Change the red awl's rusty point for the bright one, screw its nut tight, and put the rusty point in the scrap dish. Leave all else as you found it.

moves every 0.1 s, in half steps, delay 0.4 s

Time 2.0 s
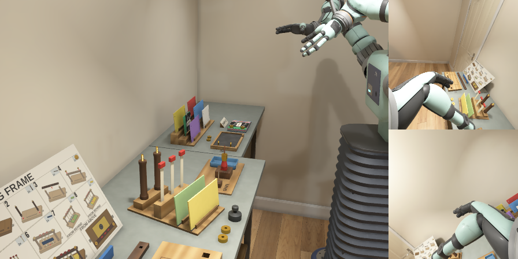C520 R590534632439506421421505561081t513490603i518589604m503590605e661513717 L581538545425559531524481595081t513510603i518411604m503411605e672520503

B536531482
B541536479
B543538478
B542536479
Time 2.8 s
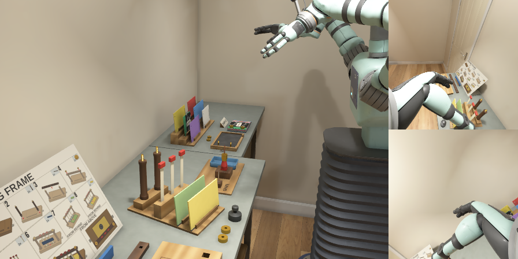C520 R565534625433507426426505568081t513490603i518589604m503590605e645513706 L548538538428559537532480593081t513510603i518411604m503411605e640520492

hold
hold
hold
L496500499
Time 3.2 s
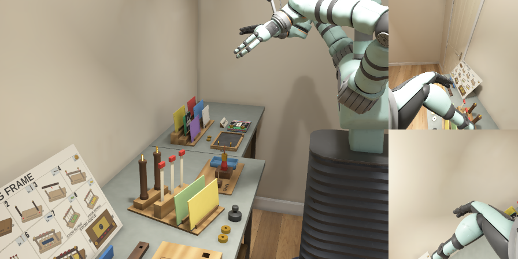C520 R552534623430507429429505570081t513490603i518589604m503590605e634513700 L532538538430559540535480591081t513510603i518411604m503411605e620520486

hold
hold
hold
hold
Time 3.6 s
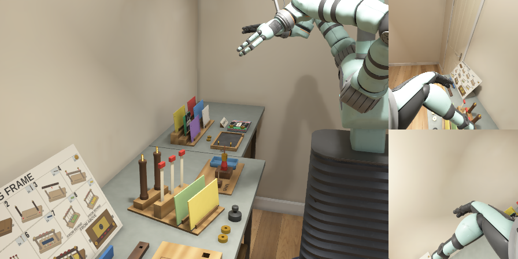C520 R555533623430506429429505570081t513490603i518589604m503590605e634513699 L535537538429559540536481592081t513510603i518411604m503411605e619520486

hold
hold
L501500503501502498500
L500508507503506495500
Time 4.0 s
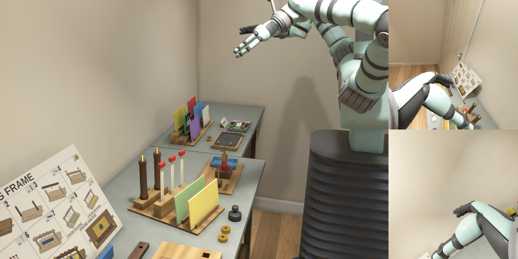C520 R553534623430506429429505570081t513490603i518589604m503590605e633513699 L533538538430559540535481591081t513510603i518411604m503411605e619520486

L503518517507510490500e492506494
L505528528512516486500e489508495
L510534538515524481500e483516489
L515540549521530476500e477522484
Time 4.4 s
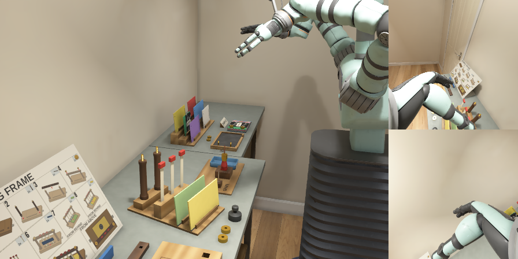C520 R554534623430506429429505570081t513490603i518589604m503590605e633513699 L534538538431559541536480591081t513510603i518411604m503411605e618520486

L518542558530536474500e474526482
L524540567536540471500e470532480
L533532576544544472500e466540479
L540520583554544471500e462546477
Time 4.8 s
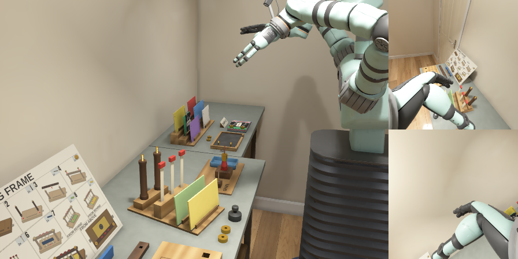C520 R554534623430506429429505570081t513490603i518589604m503590605e633513699 L535546546445562556546466582081t513510603i518411604m503411605e616522484

L545502584562542472500e462552477
L544480578571540473500e460560477
L536460568580534472500
L526442551585524471500e460572480
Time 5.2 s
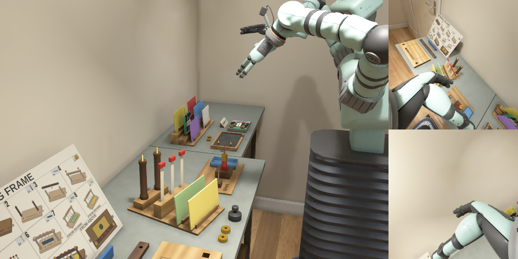C520 R553534623430506429429505570081t513490603i518589604m503590605e633513699 L542554562480549585556435551081t513510603i518411604m503410605e609529480

L506430531589512469500e461578483
L483426508591500463500e463584487
L459432486589488459500e465588491
L433452467581478451500e470590494
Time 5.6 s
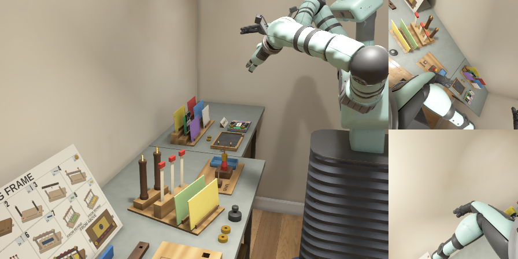C520 R554534623430506429429505570081t513490603i518589604m503590605e633513699 L551547579510497599545411493081t513510603i518411604m503410605e601540476

L414484451573472443500e472594498
L403522446562468433500e481596504
L403558451548466426500e484592509
L413594460535470420500e489592512
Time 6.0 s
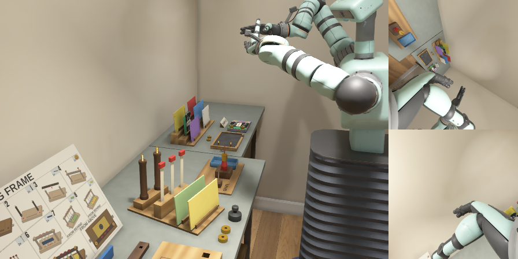C520 R553533623430506429429505570081t513490603i518589604m503590605e633513699 L544530578497435576522425437081t513510603i518411604m503410605e594557473

L432624476523480416500e493592517
L458640494511490416500e498586521
L486650510503500417500e503580521
L511646522499510420500e505568521
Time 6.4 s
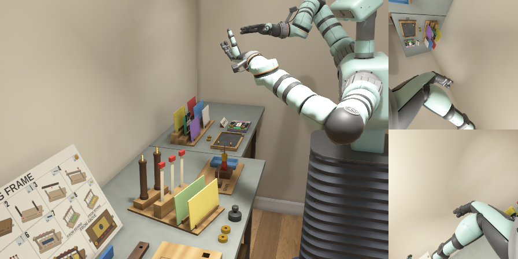C520 R553534623430506429429505570081t513490603i518589604m503590605e633513699 L521538566445426538508450414081t513510603i518411604m503410605e590577473

L531634526496518425500e506552519
L544620525494524431500e507538514
L550604519492526437500e506526509
L551588510492526441500e504514505
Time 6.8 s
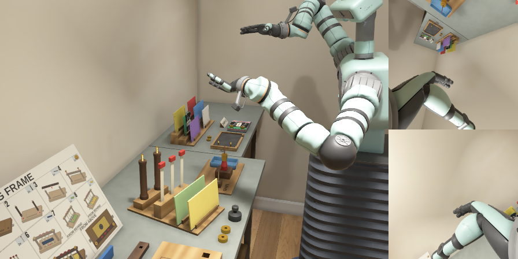C520 R553534623430506429429505570081t513490603i518589604m503590605e633513699 L512572565409471530483459411081t513510603i518411604m503410605e589596477

L549572502493526447500e504504501
L547556495494522452500e504498498
L541542489495518458500e501494496
L535532488498516464500e499492494
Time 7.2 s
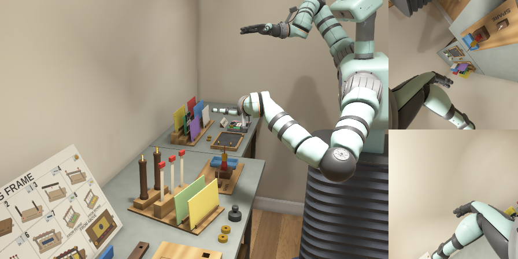C520 R554534623430506429429505570081t513490603i518589604m503590605e633513699 L522600570414519546450472418081t513510603i518411604m503410605e592606480

L530520489497514472500e501494496
L523512491497510479500e499494497
L516506494500506486500
L509502497500504493500
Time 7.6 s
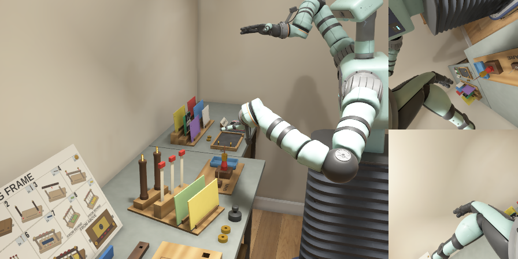C520 R554534623430506429429505570081t513490603i518589604m503590605e633513699 L532613569434548558431490429081t513510603i518411604m503410605e593607480

L506498499
hold
hold
hold
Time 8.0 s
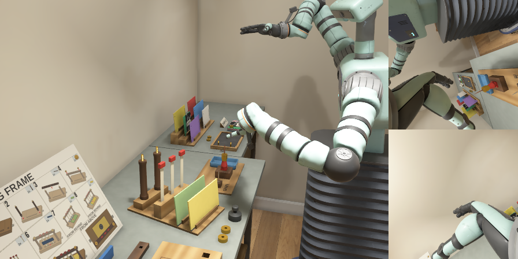C520 R554534623430506429429505570081t513490603i518589604m503590605e633513699 L536617567445557562425500434081t513510603i518411604m503410605e594606479

hold
L503496502
L503494502
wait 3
R503502499499500497500
R502516497498496492500 L504496501
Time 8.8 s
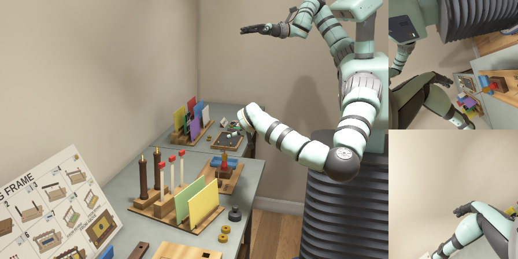C520 R553534623430506429429505570081t513490603i518589604m503590605e633513699 L537616567446557562425500434081t513510603i518411604m503410605e594605479

R502538489498492482500
R504562481496488471500
R508582474491484460500
R518600464488480451500e466522501
R532610454483476440500e462526499
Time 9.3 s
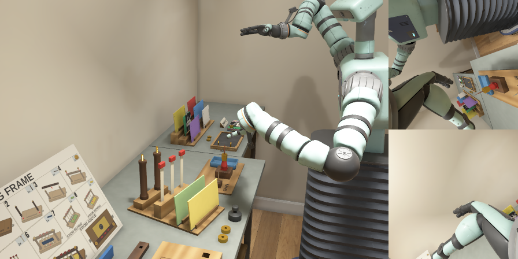C520 R553535622431508428428508569081t513490603i518589604m503590605e633514699 L537616567446557562425500434081t513510603i518411604m503410605e594605479

R550612444474474432500e456538501
R568606435466472426500e452548506
R583590431455470421500e452556506
R591566427444472418500e451566508
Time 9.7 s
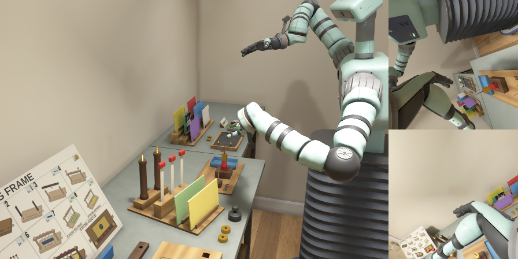C520 R555554616444521420427533560081t513490603i518589604m503590605e626518700 L537616567446557562425500434081t513510603i518411604m503410605e594605479

R592536425435480415500e451574508
R582506430426488413500e453584505
R558480440419498413500e459590503 Le499502502
R528464456419510413500e464598502
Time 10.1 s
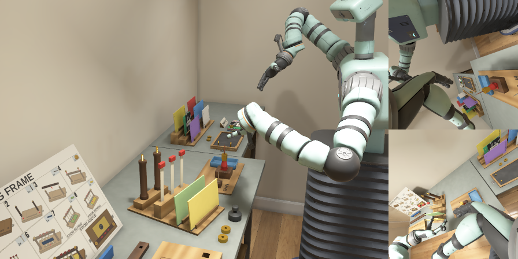C520 R570578601475520405450581530081t513490603i518589604m503590605e616528700 L537616567446557562425500434081t513510603i518411604m503410605e594605479

R496462473420524414500e469608503
R467470492425536415500e477614501
R441492513434546416500e487616501
R429520529443552420500e496614499
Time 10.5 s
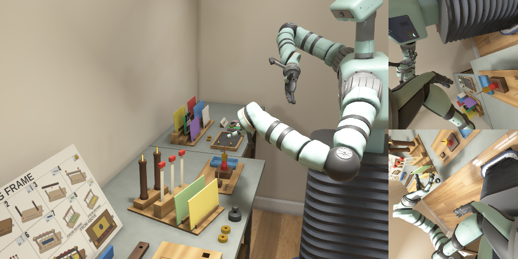C520 R586579586484477404511596475081t513490603i518589604m503590605e606544701 L537616567446557562425500434081t513510603i518411604m503410605e594605479

R429548541455554421500e503610495
R437572547468554423500e511600495
R453592548477552427500e516592491
R474602545488546432500e520582489
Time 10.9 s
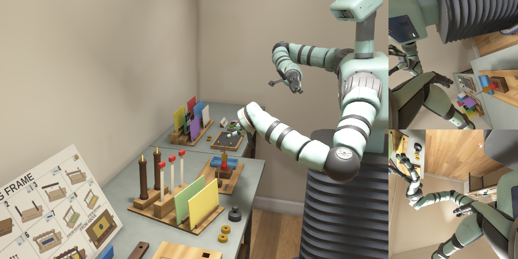C520 R577573584438455436545546424081t513490603i518589604m503590605e601567701 L537616567446557562425500434081t513510603i518411604m503410605e594605479

R493602539497538437500e520572489
R506594533499532444500e520562489
R514580526503526453500e520552489
R518564520504518462500e517540490
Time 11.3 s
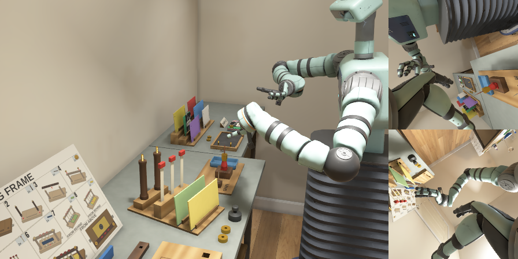C520 R561589595403491478522502402081t513490603i518589604m503590605e603589700 L537616567446557562425500434081t513510603i518411604m503410605e594605479

R519548515503512471500e513530495
R517530511504508481500e508520496
R510514507502504489500
hold
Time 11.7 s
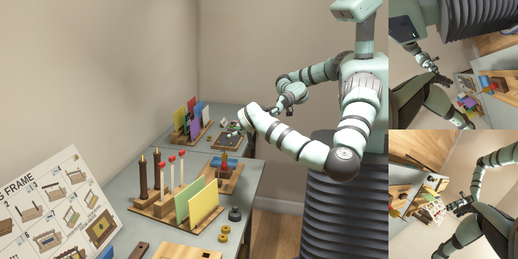C520 R561612603405532502496496400081t513490603i518589604m503590605e608603698 L537616567446557562425500434081t513510603i518411604m503410605e594605479

hold
hold
hold
hold
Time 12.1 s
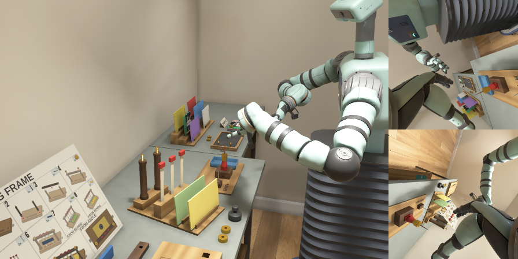C520 R564620605412547509490500401081t513490603i518589604m503590605e610608697 L537616567446557562425500434081t513510603i518411604m503410605e594605479

R503494502
hold
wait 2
R499504497t500504501i500496501m500496500 L501502513500504500500t500496501i500504501m500504500
R496514492t500510501i500490501m500490500 L498512525503510499500t500490501i500510501m500510500
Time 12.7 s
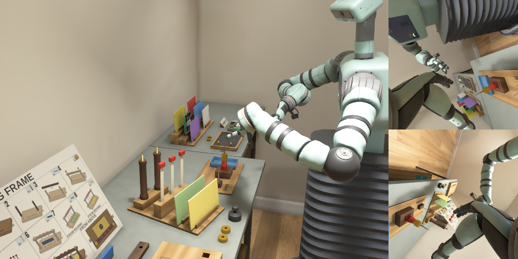C520 R564620606412547509490500401081t513490603i518589604m503590605e610607697 L537616567446557562425500434081t513510603i518411604m503410605e594605479

R488530485t500511501i500488501m500488500 L492526543508522503500t500489501i500512501m500512500
R480546479497498501500t500513500i500488500m500488500 L488538560511532505500t500487500i500512500m500512500
R472560476t500503500i500501500m500499500 L486550560512538508500t500489500i500511500m500512500
R468568476t500511500i500494500m500496500 L487556551513538509500t500497500i500501500m500501500
R464572478t500503500i500498500 L491546535510530507500t500484499i500510499m500506499
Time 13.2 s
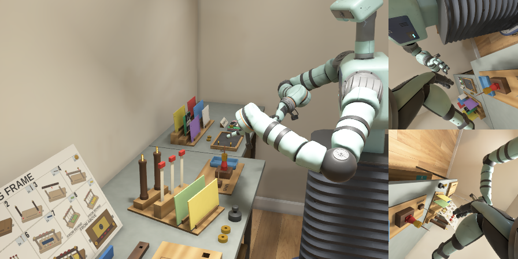C520 R564622605412547509490500401078t513494604i518584605m503585605e610608696 L536618569448557564422501437078t513506604i518416605m503415605e592607481

R461570486t500503500m500495500 L496528519507518505500t500496500i500504500m500504500
R465564491502500501500t500501500m500499500e497512479 L500510507502508504500t500488499i500508500m500506500
R470552494t501516498i500491499m500495499 L502500501t500503500i500499500m500502500
R479534498t500500499i500499500m500498500
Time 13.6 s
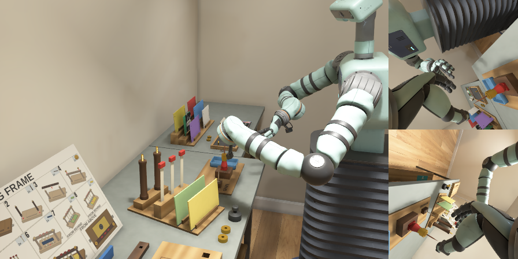C520 R557635599412547508490499400059t513505605i518576606m503577605e611615691 L533629582466547581408501461052t513493605i518429606m503428605e583617495

R488518499501500498500t500504500i500496500m500496500 L503498502500500500500
R496506499t499492500i500502500m500500501 L503496502
R500500500i500501500
Rt500495500m500501500
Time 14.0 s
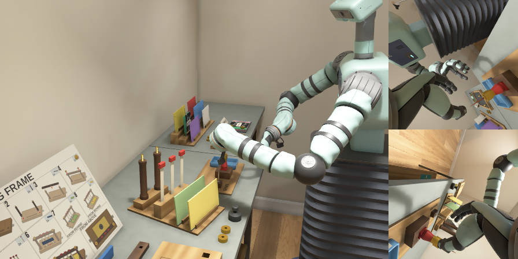C520 R549650597412546509490500400048t513511605i518571606m504572605e611619685 L533633585472544585405500469037t513484604i518435606m504432605e580619500

hold
hold
hold
R496500502t500502500 L499508509500502500500t500499500i500501500
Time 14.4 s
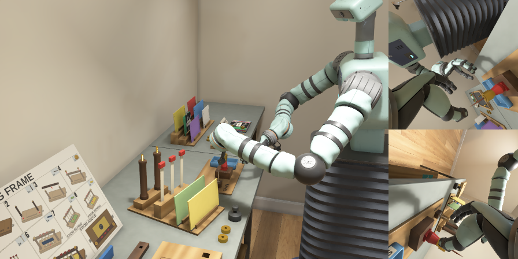C520 R547653596412547509490500400047t513510604i518570605m504570606e610619684 L533633585472544585405500469043t513489604i518433605m504432605e580619500

R485506504t500511499i500494499m500496499 L495520518500506500500t500490499i500506500m500503500
R468514505t500503500i500498500m500498500 L487538533500512500500t500498500i500502500m500502500
R458522505t500508500i500495500m500497500 L482552544500516500500t500492499i500505499m500503500
R455524506t500498500i500500501 L486550541499516502500t500503500i500499500m500501500
R458520505499502502500t500498500i500499500 L490540532499514502500
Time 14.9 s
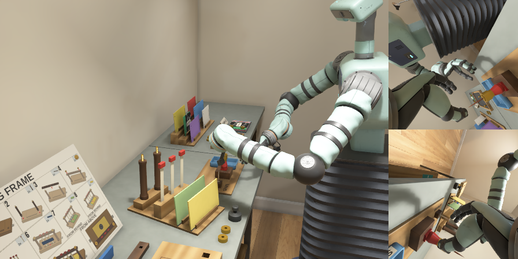C520 R546653596412547509490500400049t513509604i518570606m504570605e610619684 L532635586474544586404500470043t513488604i518433605m504432605e580619501

R468516505i500501500 L495528518499512502500
R476512503 L499516509499514502500
R482508502 L500512507499514502500
R486506503 L498514506500514500500
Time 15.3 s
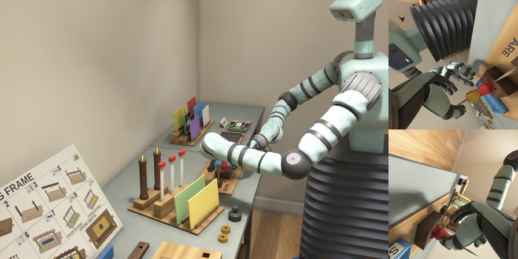C520 R536658597412547509490500401040t513514604i518566606m504567605e608619681 L529646594484544589402501482035t513483604i518437605m504435605e574621513

R493502503 L499512504500512500500
R499498502 L501508506499510502500
hold
hold
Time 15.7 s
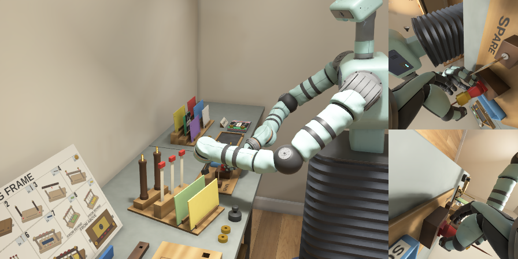C520 R530662598412547510489500401042t513512604i518566606m504567605e607619678 L529650597494543590400500493038t513486604i518435605m504435605e570620520

L503496499
hold
Rt500505500i500495500m500494500
Rt500513501i500489501m499490502
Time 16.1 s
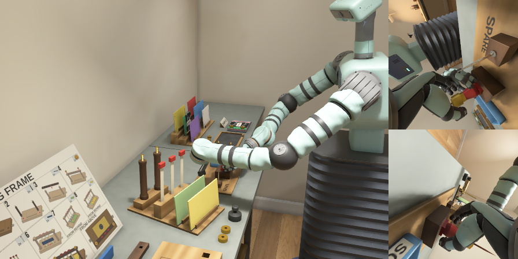C520 R529662598412547509489500401042t513512604i518566606m504567605e607619677 L528652597499544590400500499038t513486604i518435605m504435605e568619525

Rt500512500i500489500m500490501
Ri500489499m500489500
Rt500508499m500490499
Rt500511499i500491499m500489498
Rt500515497i500489498m501486496
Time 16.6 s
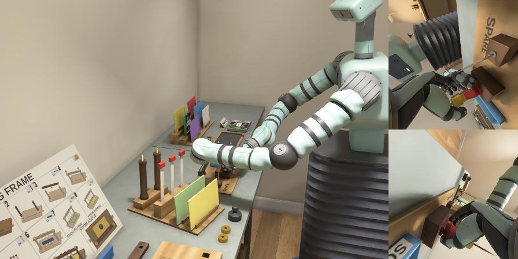C520 R530662598412547509489500401028t513519605i518560606m503560606e607619677 L528652597499544590400500499038t513486604i518435605m504435605e568619524

Rt501519495i500487496m501486494
Rt500521494i499486495m501487495
Rt500523494
Rt499524493i498487495
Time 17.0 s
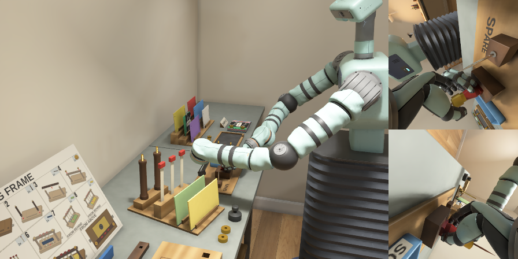C520 R530662598412547509489500401021t513520606i518554606m503553607e607619677 L528652597499544590400500499038t513486604i518435605m504435605e568619524

hold
hold
R502500501
R502502501
R502504501
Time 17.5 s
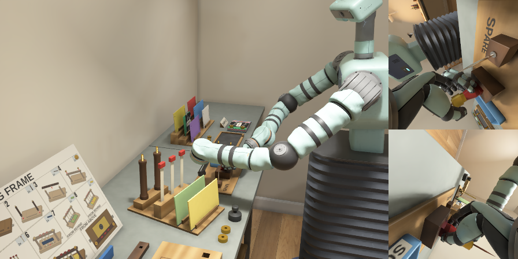C520 R530662598412547509489500401019t512520606i517552606m503552607e607619677 L528652597499544590400500499038t513486604i518435605m504435605e568619524

R502506501
hold
hold
L499498502498500499500
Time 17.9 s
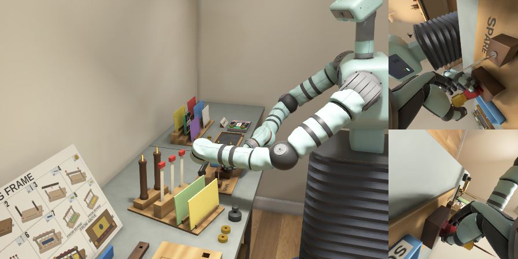C520 R530662598412546509489500401019t511520606i516552606m503552607e607620677 L528652597499544590400500499038t513486604i518435605m504435605e568619524

L499498504
L499498504
hold
R501504503
hold
